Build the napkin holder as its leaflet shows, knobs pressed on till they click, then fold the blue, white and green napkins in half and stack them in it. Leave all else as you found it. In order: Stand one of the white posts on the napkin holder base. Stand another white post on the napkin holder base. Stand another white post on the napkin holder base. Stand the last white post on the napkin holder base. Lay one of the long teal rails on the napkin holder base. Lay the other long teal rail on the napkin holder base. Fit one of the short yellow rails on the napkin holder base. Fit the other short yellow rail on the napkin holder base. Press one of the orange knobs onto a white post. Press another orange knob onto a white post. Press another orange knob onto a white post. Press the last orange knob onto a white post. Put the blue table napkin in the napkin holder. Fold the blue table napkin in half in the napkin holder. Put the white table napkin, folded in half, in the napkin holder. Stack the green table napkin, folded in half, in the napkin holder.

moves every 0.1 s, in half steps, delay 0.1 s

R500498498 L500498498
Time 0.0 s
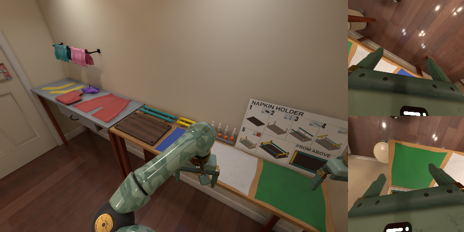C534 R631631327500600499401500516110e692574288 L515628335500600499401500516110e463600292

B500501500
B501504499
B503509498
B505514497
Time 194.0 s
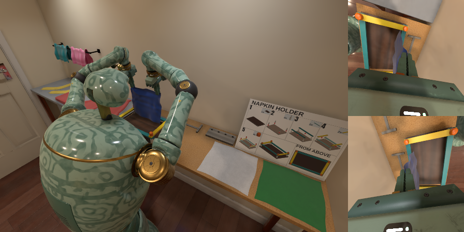C534 R474608466510598518450521416001e510571399 L430608493511598517550480584002e359587472

R505506497 L497514495
R507506497 L495516495
R506506499 L495516495e497518504
R504504499 L497514495e499516504
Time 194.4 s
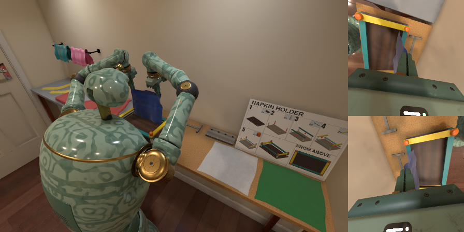C534 R474610466510598518450521416001e511572399 L430611493511598517550480584002e358589472

R504502499 L496512497e498508502
Le496502499
hold
hold
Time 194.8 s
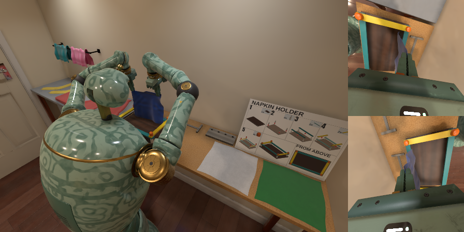C534 R474610466510598518451521416001e511573399 L430613492511598517550480584002e358591473

hold
hold
hold
hold
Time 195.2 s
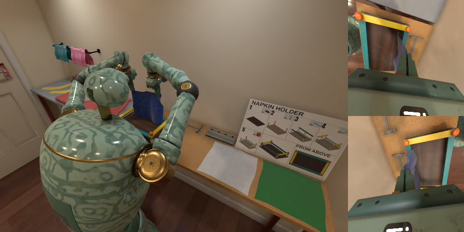C534 R474610466510598518451521416001e511573399 L430613492511598517550480584002e358591473

hold
hold
hold
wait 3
R499506492 L495502495
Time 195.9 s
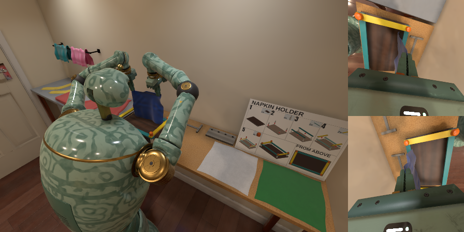C534 R474610466510598518450521416001e511573399 L430613492511598517550480584002e358591473

R494512487498500500500 L494504489
R491514482 L492506488
R489512480498502500500 L490510488500498502500
R488512478 L490512486
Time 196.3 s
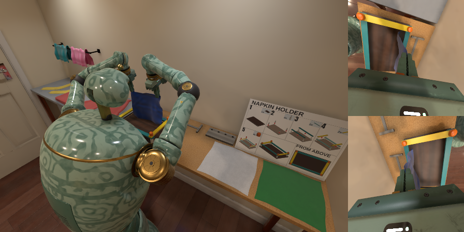C534 R473613464510598518451520415001e512573399 L429614490511598517550479584002e357591472

R488512478498500500500 L490512486500500502500
R489514480 L490512486498500502500
R491516480498500502500 L489516484
R491518480 L489518484500500502500
